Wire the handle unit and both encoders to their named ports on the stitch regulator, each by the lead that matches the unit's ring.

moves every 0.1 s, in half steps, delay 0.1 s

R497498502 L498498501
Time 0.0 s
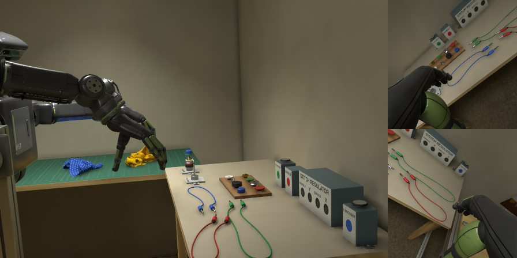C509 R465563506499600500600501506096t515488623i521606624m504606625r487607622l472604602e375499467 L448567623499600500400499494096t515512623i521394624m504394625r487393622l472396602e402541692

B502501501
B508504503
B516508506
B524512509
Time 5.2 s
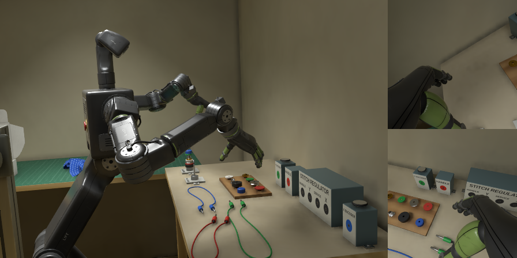C509 R536581587482582554598514512096t515488623i521606624m504606625r487607622l472604602e459567523 L515567708499600500405499470096t515512623i521394624m504394625r487393622l472396602e455541764

R488506504506500501500e491526509
R492502503503500500500
hold
hold
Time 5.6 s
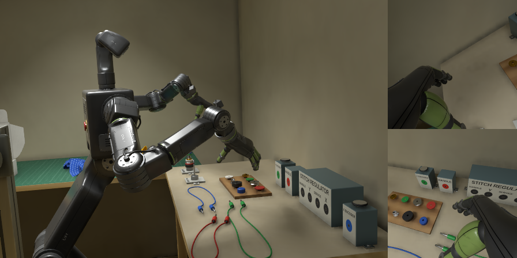C509 R535582587481581556598514512096t515488623i521606624m504606625r487607622l472604602e458571525 L515567708499600500405499470096t515512623i521394624m504394625r487393622l472396602e455541764

hold
hold
R497496502
R497494502
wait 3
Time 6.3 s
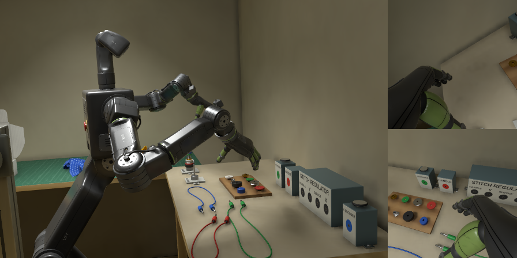C509 R535581588481581556598514512096t515488623i521606624m504606625r487607622l472604602e458570525 L515567708499600500405499470096t515512623i521394624m504394625r487393622l472396602e455541764

hold
Ri498500500m500487500r500495501
Ri496500500m500461491r500472499l501485506
Ri495500500m501444468r501440477l505454502
Rm502455454r502442452l507437477
Ri498500500m502478461r505468448l506454454
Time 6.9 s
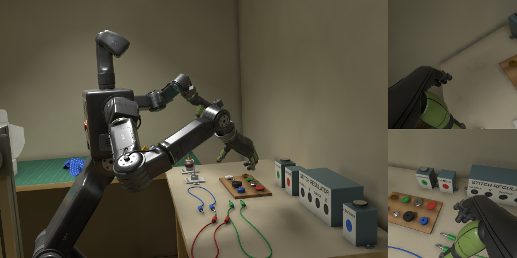C509 R535581588481581556598514512077t515488623i517605624m505555604r485557610l473570608e458570525 L515567708499600500405499470096t515512623i521394624m504394625r487393622l472396602e455541764

Rr502494469l504483458
Rr500500489l501499481
Rm500500498l500502495
R496500501t500509501i500491501r500500499l501501497 L495498506497500500500
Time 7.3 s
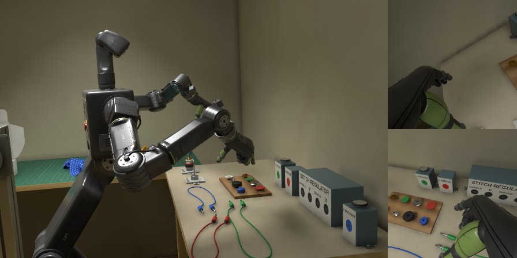C509 R535581588481581556598514512072t515488623i515605624m506543575r490540567l478538562e458570525 L515567708499600500405499470096t515512623i521394624m504394625r487393622l472396602e455541764

R494508502499500498500t500512501i500489501r500500499 L491500519491500501500
R491522501498502497500t500513501i500487500 L486504535482498503500
R488540501495502494500t500510497i500487490 L477506561471498504500
R486556501493502493500t500511490i500486484 L469508584460496506500
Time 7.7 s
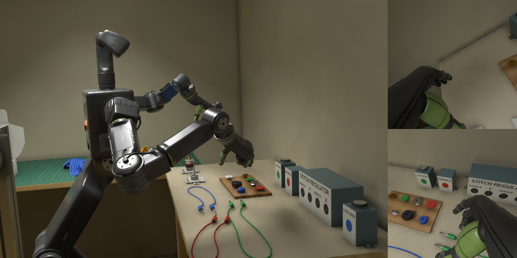C509 R534585587483582555599513511052t515501624i515591625m506544575r490540566l479539560e454574526 L513568712497600491405495469096t515512623i521394624m504394625r487393622l472396602e444544770

R484568499491502491500t501513483i501489485 L464512600451494508500
R483576497490504490500i501490492 L459514608447490509500
R483580497490504490500t500511491i501490497 L459514611446488507500
R483576497493504490500t501510497i501494499 L461514610446486507500
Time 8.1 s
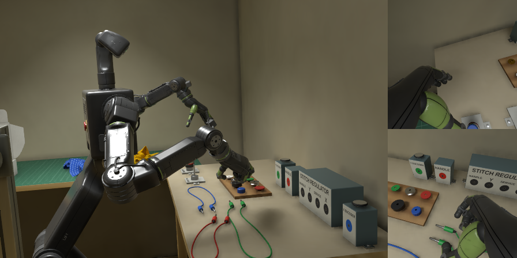C509 R531601587490586550599507508029t516515608i516574608m506544574r490540566l479539560e444582529 L505570733493589455408477469096t515512623i521394624m504394625r487393622l472396602e416547778

R485568496493504490500t501510499i501495500 L459516608447482509500
R488554497493504493500t500502500i500496500 L460516602450482509500
R492536499495502496500i500497500 L465514592456482507500
R496522501t500499500 L471512573465484506500
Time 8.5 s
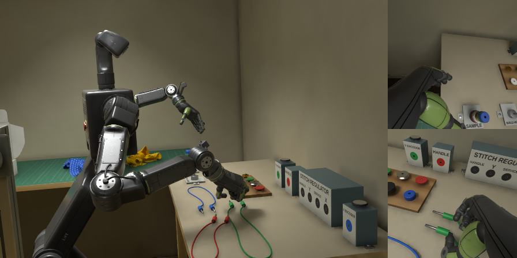C509 R528615586497589546600501505016t517525607i517567608m506544574r490540566l479539560e437587533 L497573755497564423413460470096t515512623i521394624m504394625r487393622l472396602e401544778

R499510498499500498500t501503500 L479508547475488503500
Rt500503499i500496499m500500499 L489504525485494503500
Rt500502500i500499500m500500499 L494500509
Rt500504499i501496499r500500499
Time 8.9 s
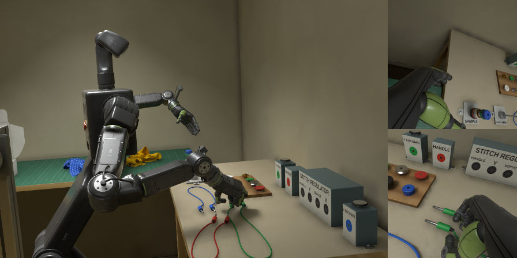C509 R528617586498589545600500505013t517526606i518565607m506544574r490540566l479539560e436587533 L493574765502550414417453471096t515512623i521394624m504394625r487393622l472396602e398544778

Rt500501500i500502500m500500501r499500500 L500498497
hold
hold
hold
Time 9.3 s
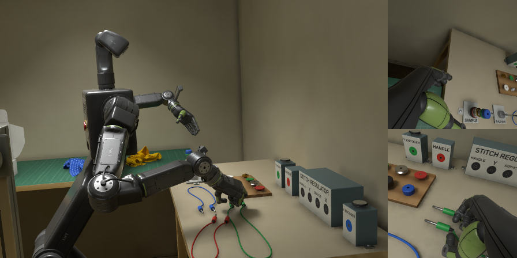C509 R528617586498589545600500505012t517528606i518567607m506543574r490540566l479539560e436587533 L493574765502551414417453471096t515512623i521394624m504394625r487393622l472396602e398544778

R502500499r501500500 L500498497
R502500496
hold
hold
